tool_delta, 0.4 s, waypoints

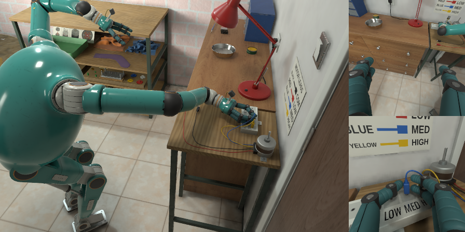R 358 742 895, 85 12 -51, -51 0 -86, 14, tips 0 -16 145, 12 15 147, -12 15 147. L -230 579 1315, 83 55 -7, -7 -3 -100, 126, tips 0 75 145, 12 -74 147, -12 -74 147. Base. Camera 797, 2 64 77, 100 -3 0

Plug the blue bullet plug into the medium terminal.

R500499499500500500492t500504500i500495500m500494499 L500500500 B500500500
